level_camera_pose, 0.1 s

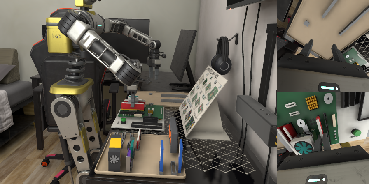R -21 400 1293, 0 100 0, -9 0 -100, 5. L 108 317 1655, 0 100 0, 40 0 -92, 62. Base. Camera 1228, 1 25 97, 100 -2 0
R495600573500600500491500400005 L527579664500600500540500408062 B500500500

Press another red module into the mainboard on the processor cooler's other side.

R495601573500600500491500400000
